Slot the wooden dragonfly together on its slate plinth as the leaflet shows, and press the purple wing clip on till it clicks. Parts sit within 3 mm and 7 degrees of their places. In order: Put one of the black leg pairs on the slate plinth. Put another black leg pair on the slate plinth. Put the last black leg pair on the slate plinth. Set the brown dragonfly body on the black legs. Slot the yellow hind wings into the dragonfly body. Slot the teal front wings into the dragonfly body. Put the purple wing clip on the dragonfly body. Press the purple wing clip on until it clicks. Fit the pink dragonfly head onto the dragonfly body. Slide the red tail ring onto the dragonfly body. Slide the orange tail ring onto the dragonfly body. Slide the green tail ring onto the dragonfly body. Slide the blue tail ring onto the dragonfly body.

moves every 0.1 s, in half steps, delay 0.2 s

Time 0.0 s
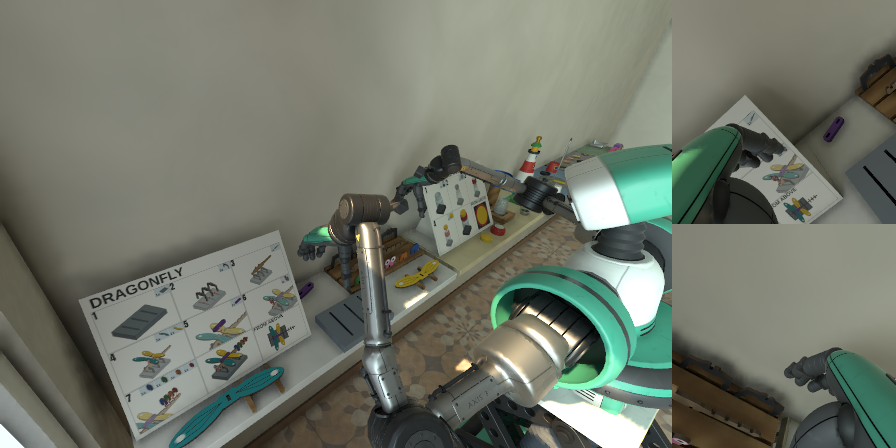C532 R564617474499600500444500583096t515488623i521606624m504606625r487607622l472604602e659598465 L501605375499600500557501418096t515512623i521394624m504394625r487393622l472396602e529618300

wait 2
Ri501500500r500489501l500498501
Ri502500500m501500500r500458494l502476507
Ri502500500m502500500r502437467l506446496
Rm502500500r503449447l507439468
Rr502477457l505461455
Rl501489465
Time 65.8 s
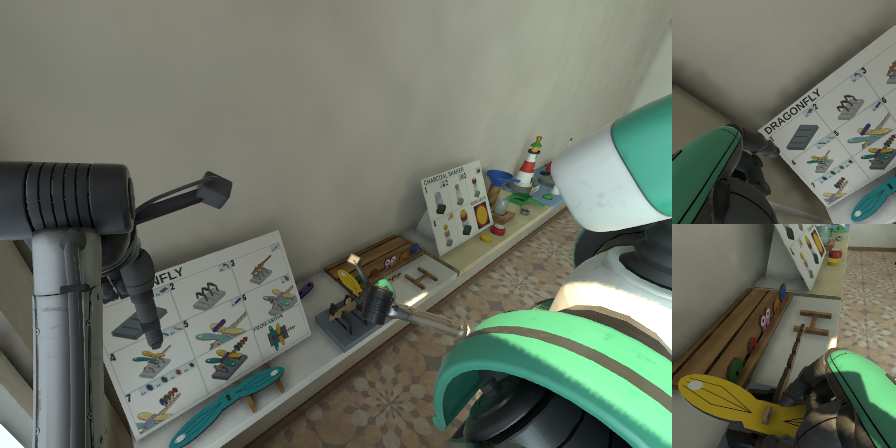C532 R525650401462579548579500562013t514528624i515567625m506545562r490543556l478541551e604635357 L442573315500600500564500423072t515512623i515395624m506456575r490460567l478462563e480584241

Ll501500498
hold
Ri502488497 Lt500499500i500504501
Rt501506499i501495499 L504508509t500494502i500512502
Rt500499500i500501500e502498513 L507522523t500488501i500517501
Rt500499500 L510546537t500485501i500514501
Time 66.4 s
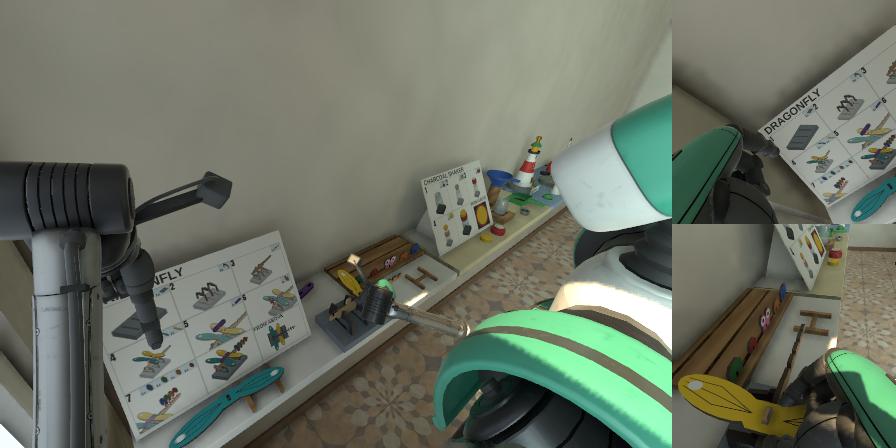C532 R525650401462579548579500562014t514528624i515568625m506545562r490543556l478541551e604635357 L442573315500600500564500423070t515511623i515397624m506456575r490460566l479461560e480585241

R501498503t500498500i500501500e501496517 L514570546501500498500i500511500
R499486502t500498500i500502500e499494518 L515588549t500490500i500512500
R500468500t501502500i501500500m500499505r500498505l500499504e494494510 L514594546503500499500t500488500i500511500
R505466508499492497500t501509498i501493499m500498511r500498509l501498508e503498511 L512596542503500499500t500488500i500505500
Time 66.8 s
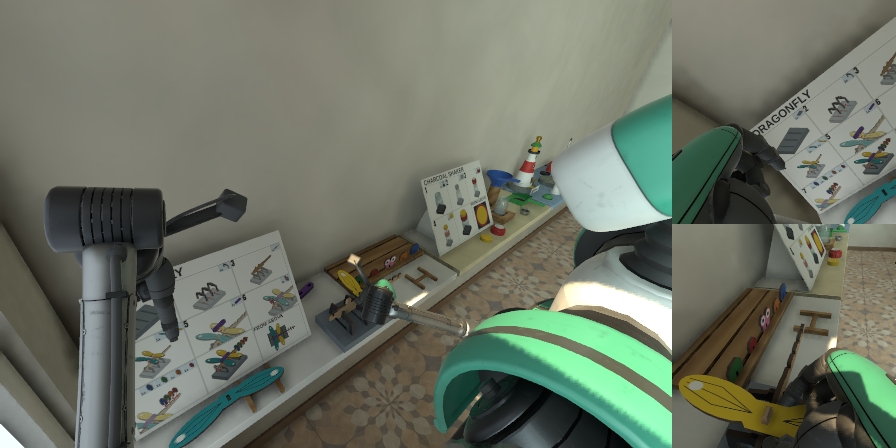C532 R525650401462579549579500562017t514525624i515570625m506545562r490543556l478541551e604634361 L444585323501600501564500423045t515496625i515415626m506456575r490460566l479461560e481591242

R513472522498484492500t502515496i502487497m500499507r500499505l501499505 L512598538503500499500t500490500i500503500
R521482538498476487500t500502500i499499500m500500507r500500506l500499505 L512600535503500499500t500499499i500506499m500500499r500500499
R525488548499468486500t500499501i499500501 L511602532t500502500i500501500m500500499
R527492552498466485500i499502502 L508602529503500499500t500499500m501500500
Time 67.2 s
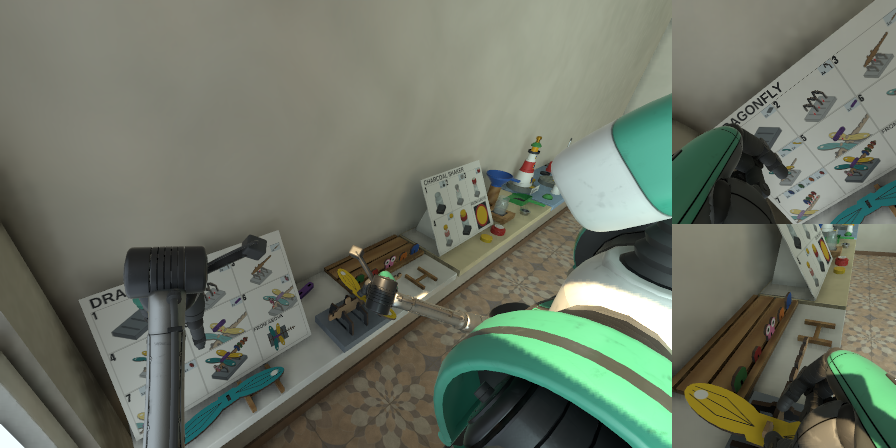C532 R526644404461581545574498567002t516536622i516561623m506543571r490541563l479540557e607634365 L446605332501600502564501423028t515483625i515424626m506456574r490460566l479461560e486601243

R529494553499466483500i500498501 L509602524t500493500i500504500m500500499l500500499
R527494552499466483500i500499500 L507604519503498499500t500499500i500499500m500500501l499500500
R527496552499466483500t501508499i501492498m500500499r500500498l501500499 L504604516t500499500i500499500l500500501
R526496553498466485500t500499501i500499500m500500501r500499500l501500500e555484545 L503604514501500498500m500500501l500500501
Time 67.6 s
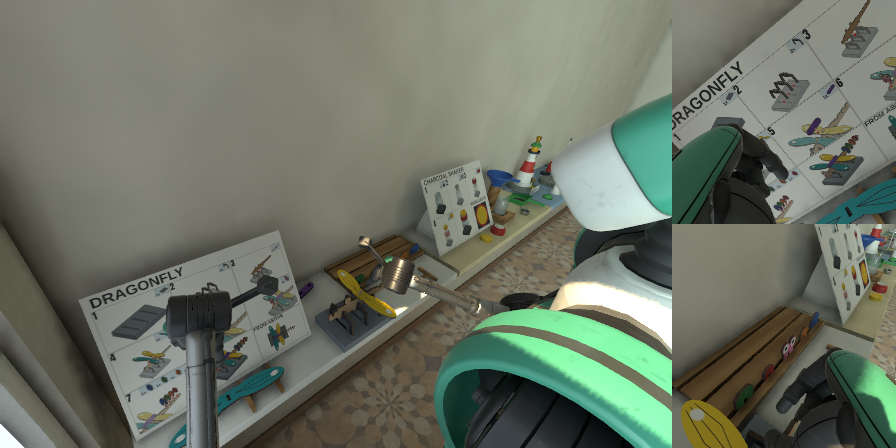C532 R532643414461586534554491583007t515532624i515564626m506544574r490541566l478539560e618633374 L448627337502600503564501423024t515481624i515427625m506456573r490460566l479461559e492609243

R526498553498464485500t500504499i501494499m500500499r500500499l500500499e556480546 L504600509503500499500
R526498553499464483500t499496501i499502501m500500501r500500501l500500501e555478540 L503586507
R527500552499466483500e551476536 L502568504
R527500552499466486500t500497501 L502550501
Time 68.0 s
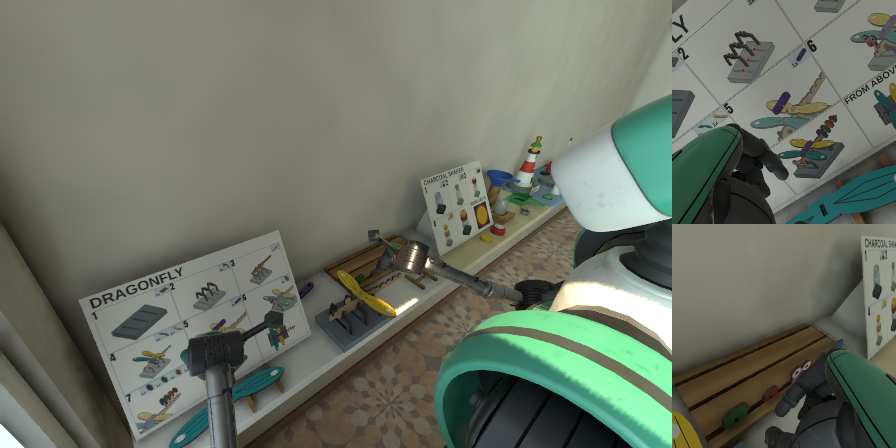C532 R537642425465591523530488595001t515535624i516559625m506544574r490540566l479539559e629629383 L449649340504600504565501424026t515482624i515425625m506456574r490460566l479461560e498616243

R527502552498466485500i500501500 L500542500501500498500
R527502552499466483500 L500526500
R526504553499466483500 L500510500
R526506553498466485500
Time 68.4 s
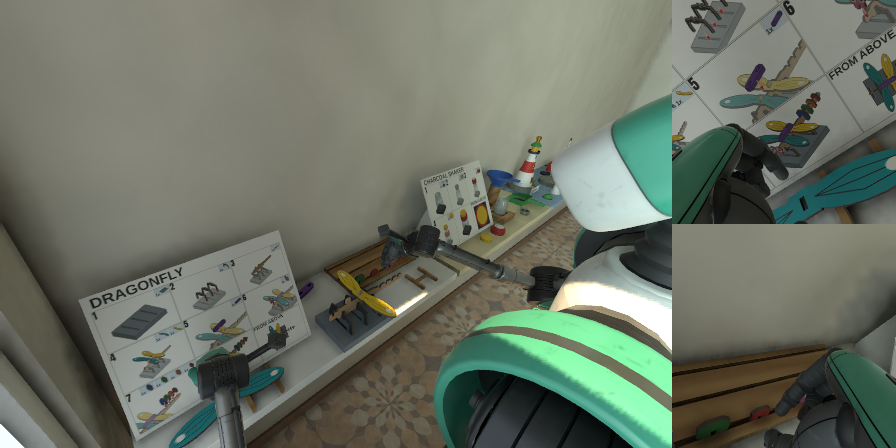C532 R543643436471595514504487599005t515532625i515561625m506544575r490540566l479539560e639623390 L449660340504600505564501424026t515482624i515425625m506456574r490460566l479461560e500618244

R526506551498466485500
R526508551498466485500
R526512551498466485500
R526514551499466486500 L500500500
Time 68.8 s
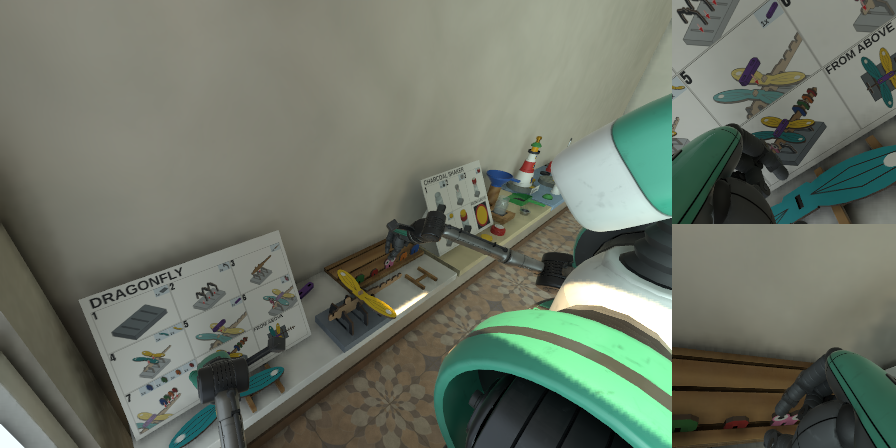C532 R549644446481598506478489597005t515532625i516561625m506544575r490540566l479539560e645616395 L449660340504600505565501424026t515482624i515425625m506456574r490460566l479461560e500618244

R524518549500466484500
R522524544499468483500
R519530537498468485500
R514530527498472487500
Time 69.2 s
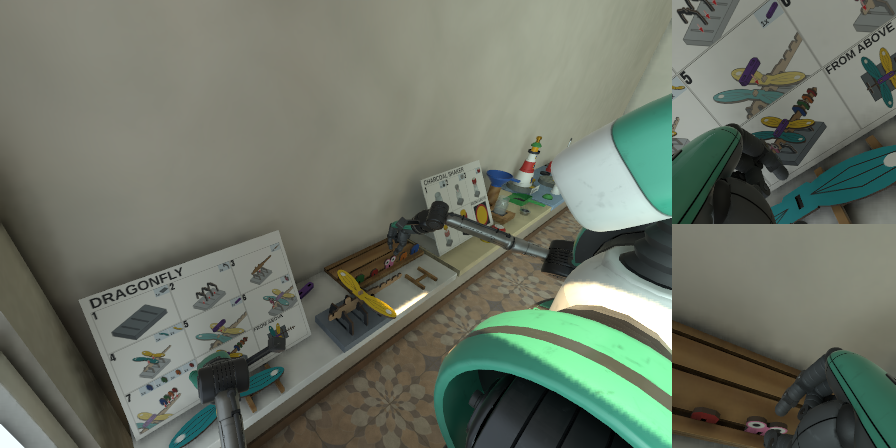C532 R554648457491600502453494588005t515532625i516561625m506544575r490540566l479539560e648611399 L449660340504600505565501424026t515482624i515425625m506456574r490460566l479461560e500618244

R507526516501480491500
R501516505500490496500
R500506500
hold
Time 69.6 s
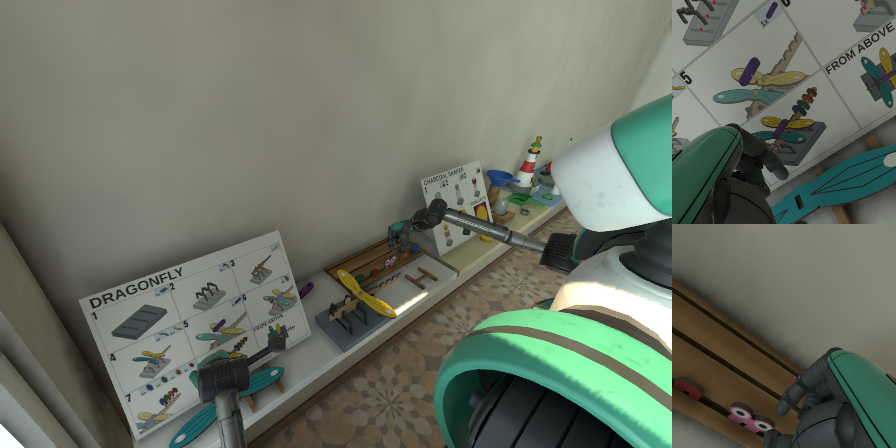C532 R557654462500600500438500579005t515532625i516561625m506544575r490540566l479539560e647609401 L449660341504600505565501424026t515482624i515425625m506456574r490460566l479461560e500618244

hold
L499512509
L498524515
L499530513501502498500
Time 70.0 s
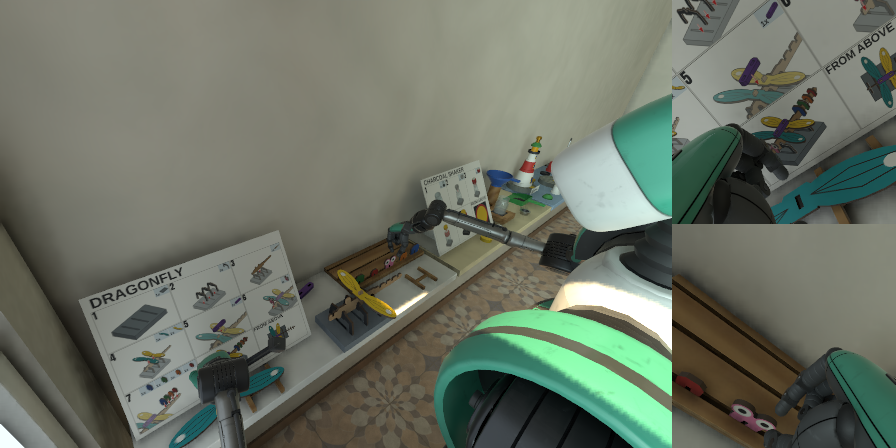C532 R557654461500600500438500578005t515532625i516561625m506544575r490540566l479539560e647609401 L449661341504600505565501424026t515482624i515425625m506456574r490460566l479461560e500618244

L500532507t500497500i500503500
L499528502t500494500i500505500
L502520501i500505500
L501510498t500495500i500505500
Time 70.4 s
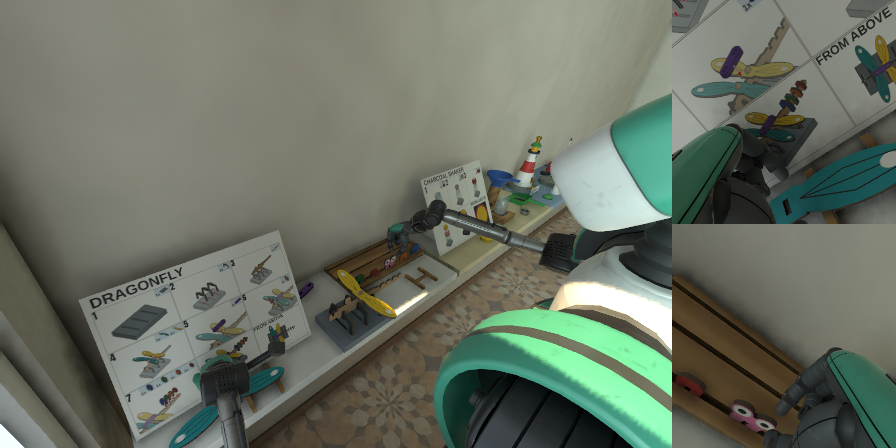C532 R557654462500600500438500578005t515532625i516561625m506544575r490540566l479539560e647609401 L448667343505600505564501423024t515480624i515426626m506456574r490460566l479461560e501620246

L500504500t500496500i500505500
Lt500496500i500505500
Lt499500500i500506500
L500496500t500495499i500505499m500500499l500500499
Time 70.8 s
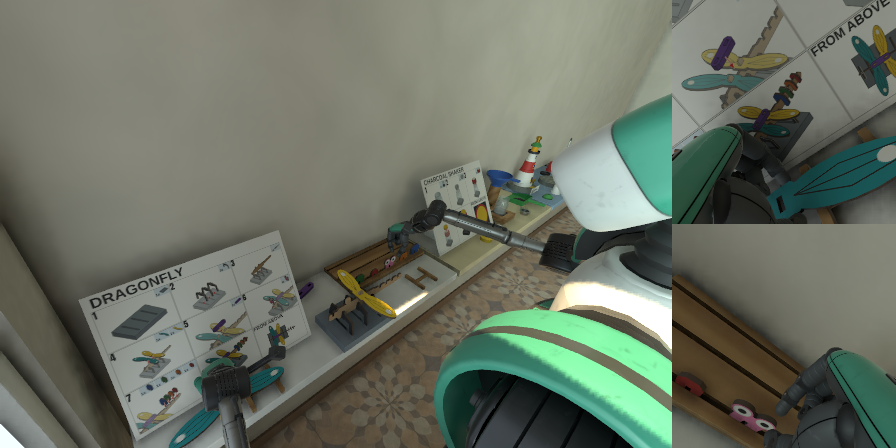C532 R557654461500600500438500578005t515532625i516561625m506544575r490540566l479539560e647609401 L448669343505600505564501423015t515475625i515432626m506456574r490460566l479461560e501621247

L502484501500504500500t501489497i501510497m500500497r500500498l501500497
L505468503500510500500t502484496i502513496r500500497
L516452512501520503500t501485496i502513496m500500497r500500497
L531448521500528504500t501484496i502515496m500500497r500500497l501500497
